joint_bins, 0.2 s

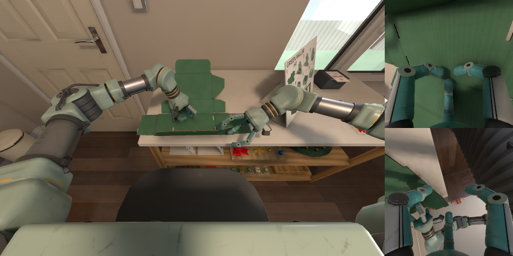R joints 84 61 -96 110 -65 65 52, 403 -153 65, -18 76 -63, -70 35 62, 74, tips 0 -45 147, 39 22 146, -39 22 147. L joints 80 24 -85 83 -110 84 152, 552 17 12, -1 -40 -92, -48 80 -34, 22, tips 0 19 132, 16 -9 132, -16 -10 133. Torso joints 283. Base. Head 0 52. Camera 100 -2 491, 62 0 -79, 0 -100 0

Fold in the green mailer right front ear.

129 115 130 116 129 129 130 132 128 128 128 128 128 128 128 128 128 128 128 128 128 128 128 128 47 128 128 128 128 128 128 128 128 128 128 128 128 128 128 128
